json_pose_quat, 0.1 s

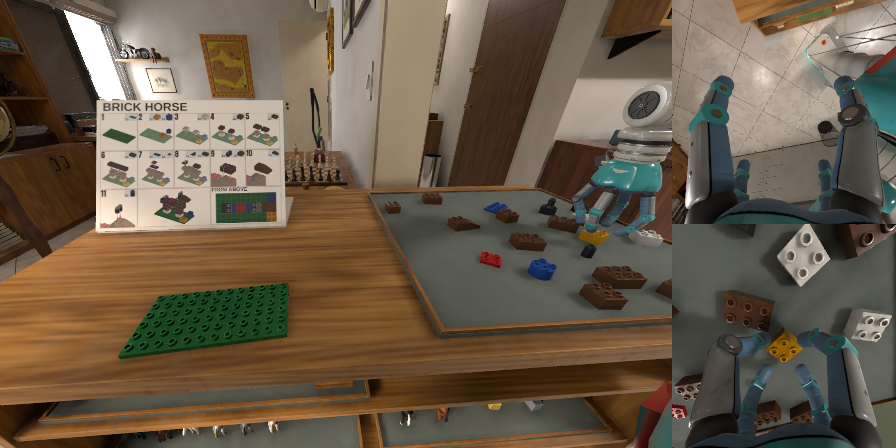R 193 -733 876, -1 1 -100, -98 19 1, 42, tips 0 -28 124, 28 0 123, 0 28 123, -28 0 123. L 305 327 1307, 0 0 -100, 0 -100 0, 126, tips 0 73 123, 73 0 123, 0 -73 123, -73 0 123. Base. Head -35 28. Camera 151 -53 1099, 72 -51 -46, -58 -82 0
{"right": {"position": [0.193, -0.733, 0.876], "rotation": [0.002, 0.638, -0.770, -0.006], "gripper": 0.042, "thumb": [0.000, -0.028, 0.124], "index": [0.028, 0.000, 0.123], "middle": [0.000, 0.028, 0.123], "ring": [-0.028, 0.000, 0.123]}, "left": {"position": [0.305, 0.327, 1.307], "rotation": [0.002, 1.000, 0.000, -0.002], "gripper": 0.126, "thumb": [0.000, 0.073, 0.123], "index": [0.073, 0.000, 0.123], "middle": [0.000, -0.073, 0.123], "ring": [-0.073, 0.000, 0.123]}, "base": [0.000, 0.000, 0.000], "head": [-0.615, 0.480]}

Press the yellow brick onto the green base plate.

{"right": {"position": [0.194, -0.733, 0.862]}, "base": [0.000, 0.000, 0.001], "head": [-0.614, 0.481]}
